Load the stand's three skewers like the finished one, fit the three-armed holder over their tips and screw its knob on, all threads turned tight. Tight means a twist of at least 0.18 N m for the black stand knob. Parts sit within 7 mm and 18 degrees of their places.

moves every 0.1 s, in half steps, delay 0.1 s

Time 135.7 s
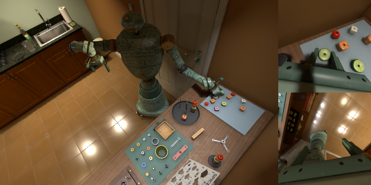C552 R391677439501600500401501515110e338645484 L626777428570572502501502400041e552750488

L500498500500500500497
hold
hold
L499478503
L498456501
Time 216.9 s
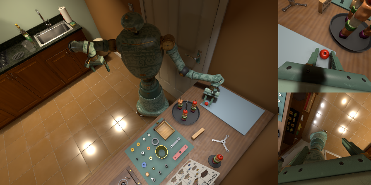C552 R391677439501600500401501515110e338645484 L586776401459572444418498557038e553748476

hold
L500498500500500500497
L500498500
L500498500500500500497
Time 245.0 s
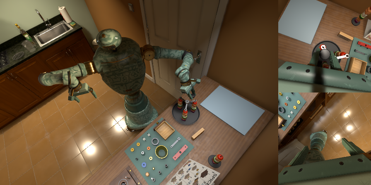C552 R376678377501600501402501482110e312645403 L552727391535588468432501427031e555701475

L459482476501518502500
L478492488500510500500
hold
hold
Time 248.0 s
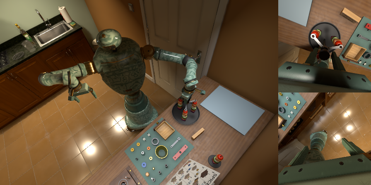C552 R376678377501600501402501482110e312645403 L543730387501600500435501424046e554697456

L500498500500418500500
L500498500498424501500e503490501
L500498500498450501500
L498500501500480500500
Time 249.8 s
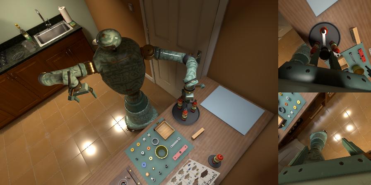C552 R376677377501600501402501482110e312645403 L543730387502600500483501402031e555694456

L500504500503612501500
L500504500502612499500e496514496
L500504500502612499500e499504498
L500504500502614499500e500500500
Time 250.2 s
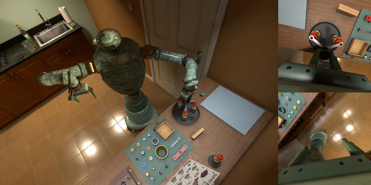C552 R376678377501600501402501482110e312645403 L543730387501600500417501444031e554698455

L500502500502612499500
L500502500502614499500e499500498
L500502500502612499500e502494499
L500502500502614499500
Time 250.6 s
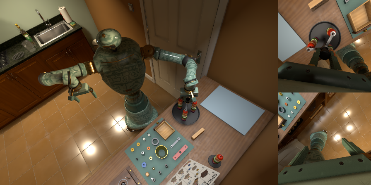C552 R376677377501600501402501482110e312645403 L543730387501600500402501520031e554698455

L500502500502612499500e499504498
L500502500502612499500e500498500
L500502500502614499500e501498502
L500502500503612501500
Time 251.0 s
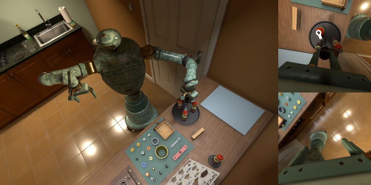C552 R376677377501600501402501482110e312645403 L543730387502600500448500585031e554697455

L500502500503610501500e499502498
L500502500503612501500e500498500
L500502500502612499500e500498500
L500502500502610499500e499500498
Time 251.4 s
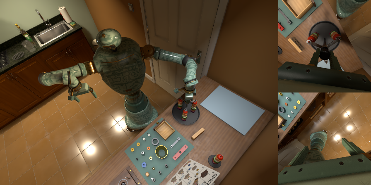C552 R376677377501600501402501482110e312645403 L543730387501600500515500599031e554697455

L500502500504612500500e500502500
L500502500504612498500e499504498
L500502500502610499500e499502498
L500502500502612499500e500498500
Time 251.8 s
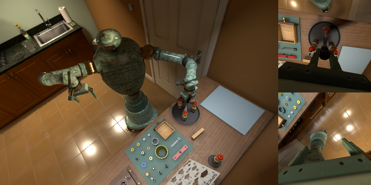C552 R376677377501600501402501482110e312645403 L543730387501600500587499549031e554698455

L500502500502610499500
L500502500502612499500e499502498
L500502500502612499500e501500502
L500502500502612499500
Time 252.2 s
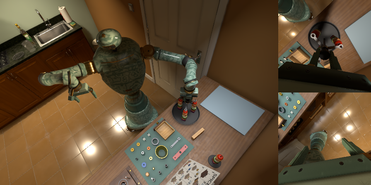C552 R376677377501600501402501482110e312645403 L543731387501600501596499472031e554698455

L500502500503604501500
L500502500501566502500
L500502500500526500500
hold
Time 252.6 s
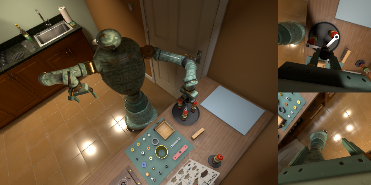C552 R376677377501600501402501482110e312645403 L543731387501600501564499423031e553700454

hold
L500500500500500500510
hold
hold
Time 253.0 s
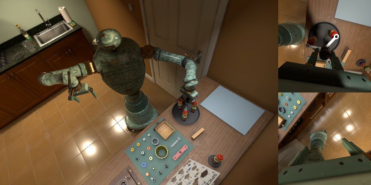C552 R376677377501600501402501482110e312645403 L543731387502600501563499422041e553700454

hold
L498500501500492500500
L498500501500454500500
L501500502500412500500
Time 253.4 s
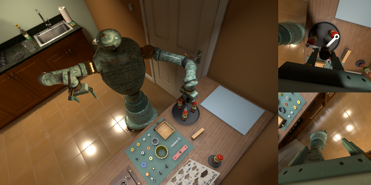C552 R376677377501600501402501482110e312645403 L543731387502600501567500426041e553700454

L501498502498392501500
L501498502497388499500
L500498500497388499500
L500500500498386501500
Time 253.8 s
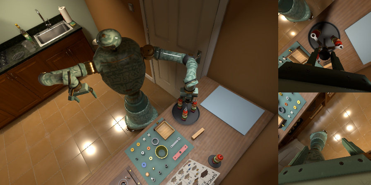C552 R376677377501600501402501482110e312645403 L543731387502600501600498494041e555695456

L498500501498388501500
L499500503500384500500
L499498503499388498500
L501498502499386498500
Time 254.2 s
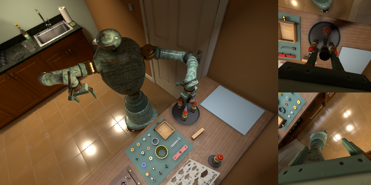C552 R376677377501600501402501482110e312645403 L543731387501600501572498569041e555691457

L500498500498386501500
L500500500498386501500
L500500500500388500500
L498500501500388500500
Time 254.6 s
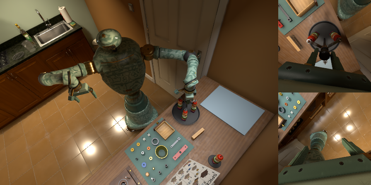C552 R376677377501600501402501482110e312645403 L543731387501600501499499600041e556688457

L498498501499386498500
L501498502499386498500
L501498502500386500500
L500500500498388501500
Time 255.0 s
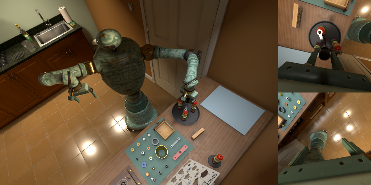C552 R376677377501600501402501482110e312645403 L543731387502600501433501574041e556686457

L498500501497386499500
L498500501499386498500
L498498501500386500500
L500498500498388501500
